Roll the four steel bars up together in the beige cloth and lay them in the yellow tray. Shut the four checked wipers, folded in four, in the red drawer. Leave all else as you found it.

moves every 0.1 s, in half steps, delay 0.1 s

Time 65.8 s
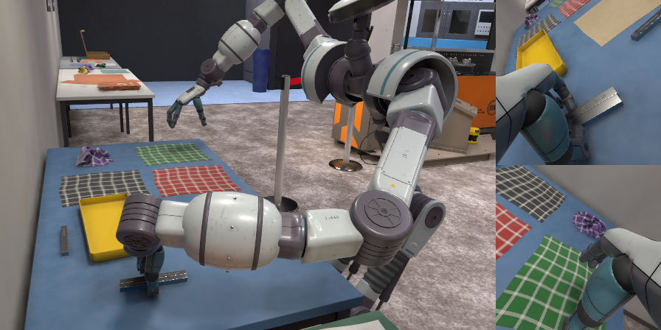C520 R441620702501600500407501463119t521486652i530630654m506630655e544485720 L449654454500600500531500405012t525463633i526416634m509444579e564601431

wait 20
L501490502
L501486502
L500482500
L502482499
L500482500
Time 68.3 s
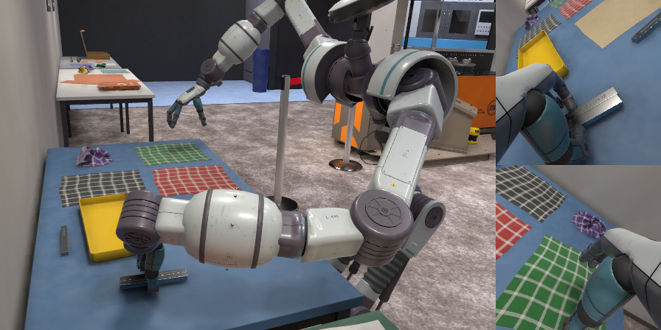C520 R441620702501600500407501463119t521486652i530630654m506630655e544485720 L449651454500600500531500405012t525463633i526416634m509444579e564601430

L500484500
L500488500
hold
hold
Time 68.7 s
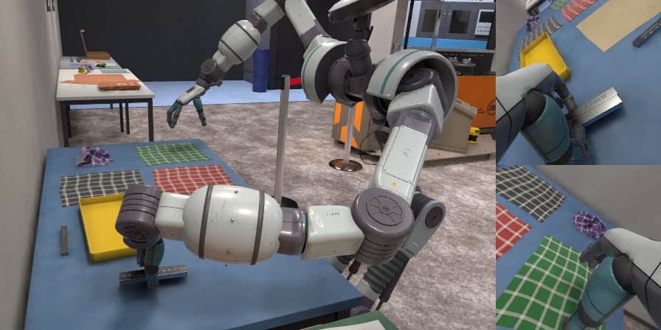C520 R441620702501600500407501463119t521486652i530630654m506630655e544485720 L449650454500600500531500405012t525463633i526416634m509444579e564600430

hold
hold
hold
hold
Li502513494
hold
hold
hold
hold
Lt501488495
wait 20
L512484507500496500500
L524470517500492500500
L531468523500488500500
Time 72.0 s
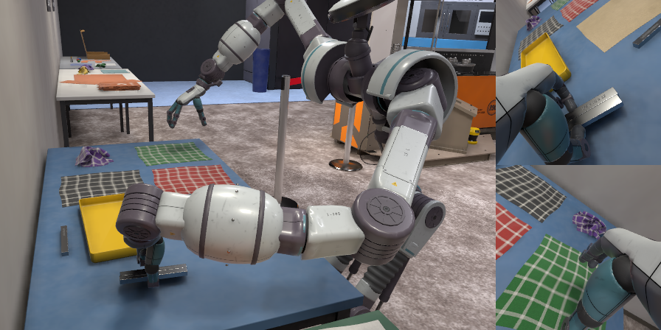C520 R441620702501600500407501463119t521486652i530630654m506630655e544485720 L451648455500600500533500405012t525463633i526416634m509444579e567600428

L532476529500484500500
L532486534500482500500
L530492539500480500500
L530494541502478499500e542498482
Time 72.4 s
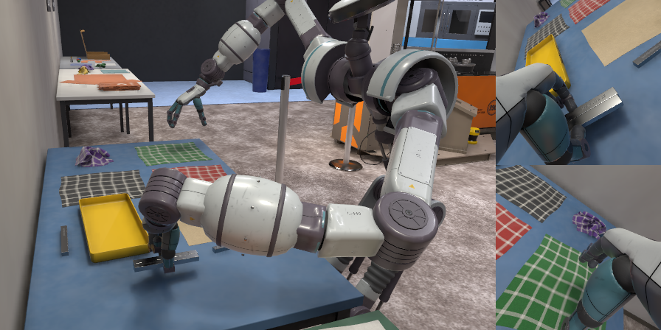C520 R441620702501600500407501463119t521486652i530630654m506630655e544485720 L458644463500600499546499411012t525463633i526416634m509444579e576600425

L531494543502476499500
L531494543503478501500
L534496544503478501500
L531494543501478502500
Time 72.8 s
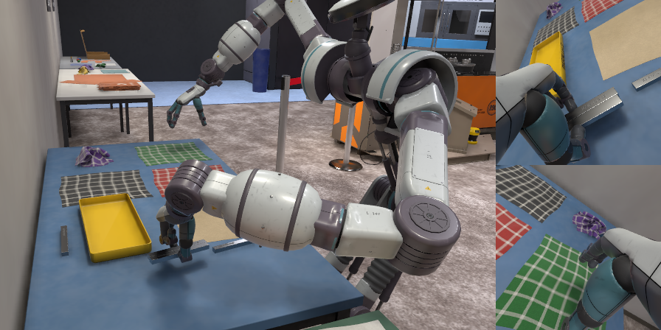C520 R441620702501600500407501463119t521486652i530630654m506630655e544485720 L465644473500600500561500420012t525463633i526416634m509444579e585600422

L531494543500478500500
L531494543502478499500
L530494541502478499500
L527496543501478502500
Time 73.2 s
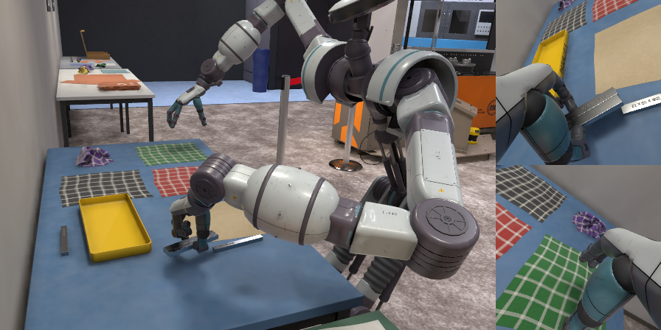C520 R441620702501600500407501463119t521486652i530630654m506630655e544485720 L471643482500600500573500432012t525463633i526416634m509444579e592601420

L522496543501478502500
L520498542502478499500
L517498541502478499500e504502500
L515496541500478500500
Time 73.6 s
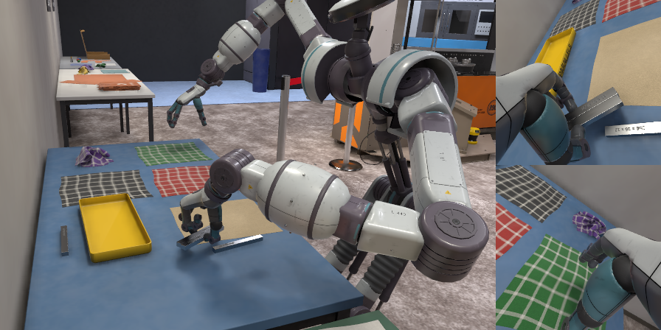C520 R441620702501600500407501463119t521486652i530630654m506630655e544485720 L475643491500600500584500445012t525463633i526416634m509444579e594602420

L514496540500478500500
L515498541500478500500
L515498541501478502500
L516498543500478500500
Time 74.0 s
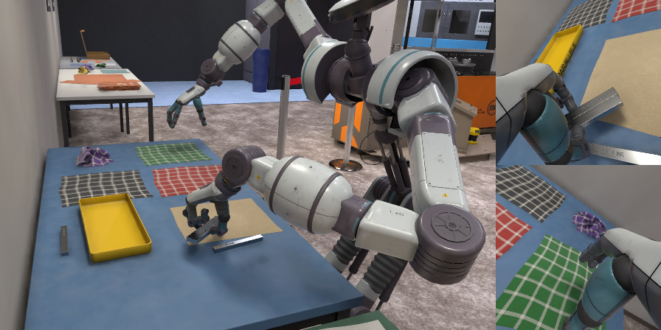C520 R441620702501600500407501463119t521486652i530630654m506630655e544485720 L478643499500600500591500458012t525463633i526416634m509444579e593605422

L516498543500478500500
L515498541500478500500
L515498541500478500500
L515496541500478500500
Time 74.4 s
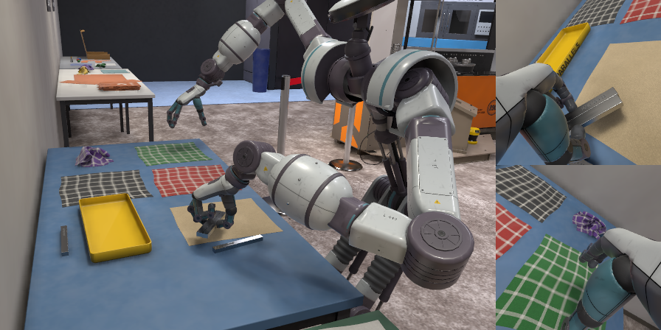C520 R441620702501600500407501463119t521486652i530630654m506630655e544485720 L481643508500600500597500474012t525463633i526416634m509444579e590611426

L515496541500478500500
L515498541500478500500
L516498543500478500500
L516498543500478500500
